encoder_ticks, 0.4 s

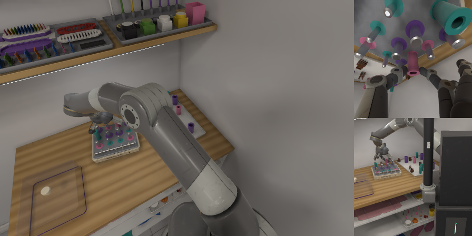R joints -44 53 18 70 -71 70 -4, 592 517 99, 48 -14 -86, 39 92 6, 27, tips 0 -25 176, 30 111 167, 0 25 179, -30 111 168. Torso joints 711. Base. Camera 18 159 778, 66 2 -75, 3 -100 0
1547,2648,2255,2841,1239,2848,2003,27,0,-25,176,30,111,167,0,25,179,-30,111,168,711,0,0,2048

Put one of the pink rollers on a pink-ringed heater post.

1547,2648,2255,2840,1239,2848,2003,38,0,-32,176,30,115,165,0,30,179,-30,115,165,711,0,0,2048
